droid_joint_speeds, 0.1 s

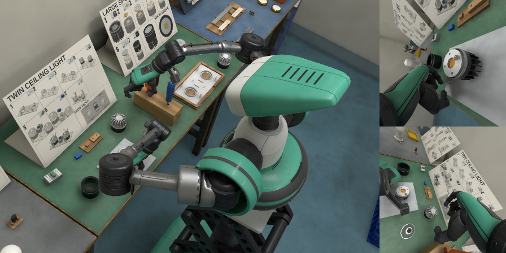R joints 78 47 -70 113 70 -65 19, 487 -58 195, 0 0 -100, 70 71 0, 39, tips 15 9 115, 15 84 116, 6 43 74, -10 40 66, -21 39 59. L joints 88 28 -113 112 61 -110 125, 360 159 26, -32 30 -90, -70 -71 1, 8, tips 17 -31 106, 18 -64 108, 6 -44 74, -10 -40 66, -22 -39 60. Torso joints 269. Base. Camera -48 891 1384, 20 -61 -77, -84 -51 18

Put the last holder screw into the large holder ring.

[0.00, 0.00, 0.00, 0.00, -0.01, 0.00, 0.01, 0.59, 0.000, 0.000, 0.000, 0.000, 0.000, 0.000, 0.000, 0.000, 0.000, 0.000, 0.000, 0.000, 0.000, 0.000, 0.000, 0.12, -0.16, -0.14, -0.20, 0.08, 0.18, -0.09, 0.91, 0.000, 0.000, 0.000, 0.000, 0.000, 0.000, 0.000, 0.000, 0.000, 0.000, 0.000, 0.000, 0.000, 0.000, 0.000, 0.001, 0.000, 0.000, 0.00]
